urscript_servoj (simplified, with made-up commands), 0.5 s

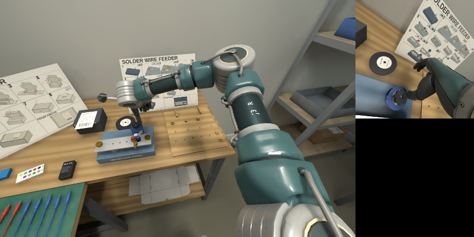R joints 105 35 -115 96 61 -75 99, 629 -145 103, 1 -1 -100, 86 -51 1, 69, tips 11 9 125, 23 93 125, 7 93 125, -10 40 66, -21 39 60. Torso joints 609. Base. Head -31 44. Camera 125 -48 554, 61 -37 -70, -52 -86 0
servoj([1.8242, 0.6068, -2.0153, 1.6741, 1.0662, -1.3040, 1.7324])
rq_move(71)
set_thumb([0.011, 0.009, 0.125])
set_index([0.023, 0.093, 0.125])
set_middle([0.007, 0.093, 0.125])
set_ring([-0.010, 0.040, 0.066])
set_little([-0.021, 0.039, 0.060])
set_torso([0.609])
set_base([0.000, 0.000, 0.0000])
set_head([-0.5424, 0.7684])

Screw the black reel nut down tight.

servoj([1.8231, 0.6063, -2.0112, 1.6769, 1.0662, -1.3083, 1.7334])
rq_move(16)
set_thumb([0.024, -0.012, 0.122])
set_middle([0.007, 0.094, 0.125])
set_ring([-0.010, 0.040, 0.065])
set_base([0.000, 0.000, 0.0006])
set_head([-0.5408, 0.7685])
